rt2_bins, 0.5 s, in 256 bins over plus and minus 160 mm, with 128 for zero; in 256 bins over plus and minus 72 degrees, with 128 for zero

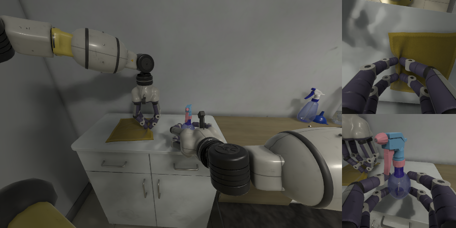R 657 194 76, 76 54 -35, 58 -82 0, 50, tips 29 -38 233, 29 38 233, -29 44 234, -29 -44 234. L 684 453 39, 0 1 -100, -49 87 1, 0, tips 30 12 235, 29 -14 235, -29 -12 234, -29 14 234. Camera 164 40 431, 80 40 -45, 45 -89 0

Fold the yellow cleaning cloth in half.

0 128 128 128 128 128 128 210 128 128 128 128 128 128 128 128 128 128 128 128 126 115 128 128 128 124 255 128 128 128 128 128 128 128 128 128 128 128 128
